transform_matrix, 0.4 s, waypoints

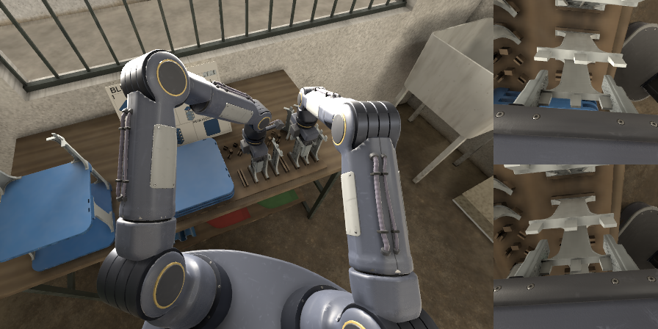R 620 -53 122, -1 0 -100, -82 -57 0, 74. L 517 97 122, -1 0 -100, -82 -57 1, 74. Base. Camera 43 16 835, 53 12 -84, 22 -98 0
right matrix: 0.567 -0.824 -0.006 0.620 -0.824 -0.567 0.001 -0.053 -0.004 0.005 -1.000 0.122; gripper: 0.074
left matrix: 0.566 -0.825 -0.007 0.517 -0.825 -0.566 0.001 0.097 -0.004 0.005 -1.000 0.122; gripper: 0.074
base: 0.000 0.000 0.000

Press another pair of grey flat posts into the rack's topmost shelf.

right matrix: 0.554 -0.832 0.001 0.620 -0.832 -0.554 0.001 -0.053 -0.001 -0.001 -1.000 0.162; gripper: 0.065
left matrix: 0.561 -0.828 0.000 0.517 -0.828 -0.561 0.001 0.097 -0.001 -0.001 -1.000 0.162; gripper: 0.065
base: 0.000 0.000 -0.001
